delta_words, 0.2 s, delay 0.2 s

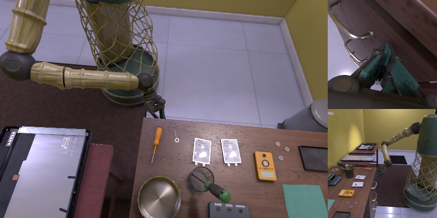R 32 846 349, 40 64 -66, -86 0 -52, 0. Camera 916, 4 89 46, 100 -4 0

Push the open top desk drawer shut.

R left 1 up 4 tipnear 1 cw 1
